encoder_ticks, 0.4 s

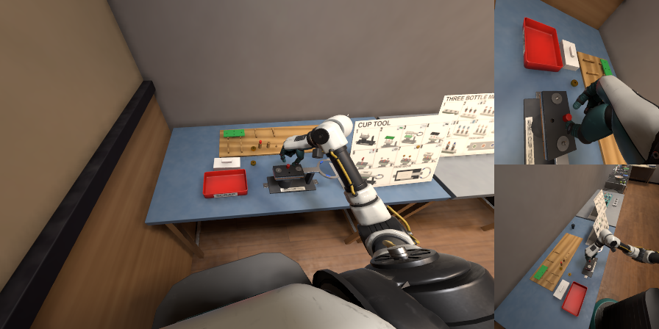R joints 14 39 114 62 -88 -23, 454 -303 145, 0 0 -100, 71 70 0, 13, tips 15 27 124, 15 67 126, 7 43 74, -10 40 66, -21 39 60. Torso joints 444. Base. Head -15 50. Camera 65 -25 663, 62 -16 -77, -26 -97 0
2209,2489,3345,2749,1041,1786,13,15,27,124,15,67,126,7,43,74,-10,40,66,-21,39,60,444,0,0,2048,1877,2617

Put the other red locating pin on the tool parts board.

2201,2481,3335,2739,1051,1772,13,15,27,124,15,67,126,7,43,74,-10,40,65,-21,39,60,444,0,0,2048,1877,2617
